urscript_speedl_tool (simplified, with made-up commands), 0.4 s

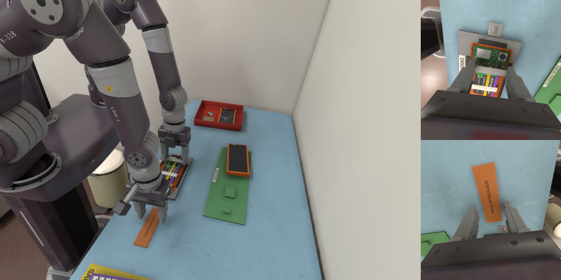R -119 514 370, 1 100 0, -98 1 20, 50. L -87 498 591, 0 100 0, 98 0 -21, 59. Base. Camera 540, 4 57 82, 100 -7 0

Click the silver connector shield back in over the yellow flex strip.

right: speedl(in_tool([-0.001, 0.002, 0.025, 0.00, 0.02, 0.00]), a=5)
right: rq_move(119)
left: speedl(in_tool([-0.001, 0.001, 0.023, 0.00, 0.00, 0.00]), a=5)
left: rq_move(122)
set_base([0.000, 0.000, 0.000])
